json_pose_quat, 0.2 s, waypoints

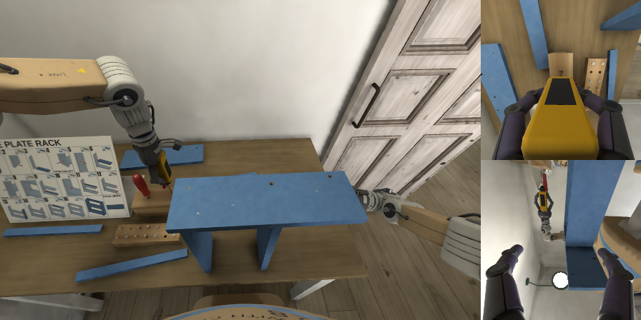R 374 -234 203, -3 96 28, -100 -3 0, 123, tips 0 -70 146, 0 69 146. L 470 222 193, 0 0 -100, -100 -5 0, 35, tips 0 26 145, 0 -25 146. Base. Camera 96 -4 674, 66 -2 -75, -4 -100 0
{"right": {"position": [0.374, -0.234, 0.203], "rotation": [0.555, -0.431, 0.418, 0.576], "gripper": 0.123, "thumb": [0.000, -0.070, 0.146], "index": [0.000, 0.069, 0.146]}, "left": {"position": [0.470, 0.222, 0.193], "rotation": [0.001, 0.726, -0.688, 0.001], "gripper": 0.035, "thumb": [0.000, 0.026, 0.145], "index": [0.000, -0.025, 0.146]}, "base": [0.000, 0.000, 0.000]}

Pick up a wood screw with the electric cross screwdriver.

{"right": {"rotation": [0.557, -0.429, 0.419, 0.574], "thumb": [0.000, -0.071, 0.146], "index": [0.000, 0.070, 0.147]}, "left": {"position": [0.469, 0.224, 0.223], "rotation": [0.004, 0.722, -0.692, 0.001], "gripper": 0.020, "thumb": [0.000, -0.013, 0.126], "index": [0.000, 0.026, 0.113]}}
